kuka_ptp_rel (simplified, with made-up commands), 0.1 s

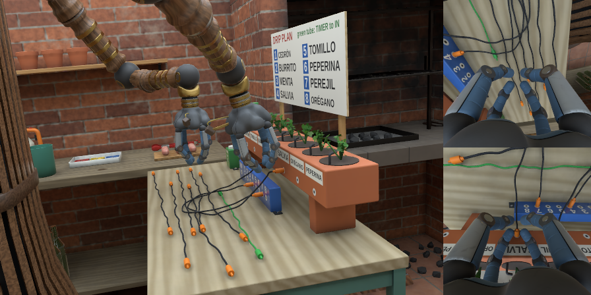R joints 44 72 -118 97 52 -59 23, 685 -192 150, 24 1 -97, 67 73 17, 27, tips 0 -22 179, 23 0 179, 0 24 179, -24 0 179. L joints 48 42 -104 105 40 -92 93, 521 72 129, 0 0 -100, -86 -51 0, 26, tips 0 23 179, 23 0 179, 0 -22 179, -23 0 179. Torso joints 644. Base. Camera 402 -1271 434, 15 97 -20, 98 -17 -9

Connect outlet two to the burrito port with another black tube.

R: PTP_REL {A1 0.69, A2 0.50, A3 0.05, A4 1.33, A5 3.04, A6 -1.41, A7 -0.53}
R: GRIP(25.6)
L: PTP_REL {A1 0.96, A2 -1.38, A3 -0.08, A4 -0.26, A5 -1.60, A6 -0.02, A7 3.52}
